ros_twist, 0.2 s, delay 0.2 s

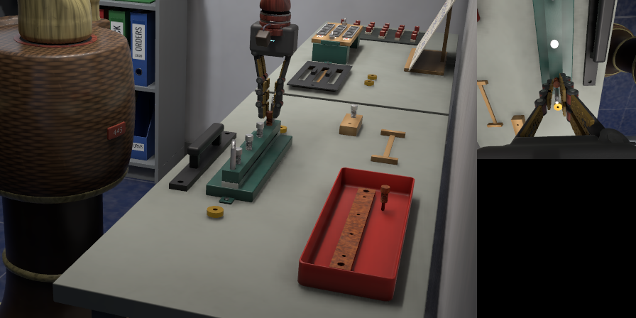R 518 123 93, 1 0 -100, -97 -23 -1, 13. Base. Camera 1203 -1258 574, -45 82 -36, 87 49 5

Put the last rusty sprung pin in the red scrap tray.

twist: {linear: {x: 0.008, y: -0.006, z: 0.151}, angular: {x: 0.00, y: 0.00, z: 0.00}}
gripper: {position: 0.008}
cmd_vel: {linear: {x: 0.000, y: 0.000}, angular: {z: 0.00}}
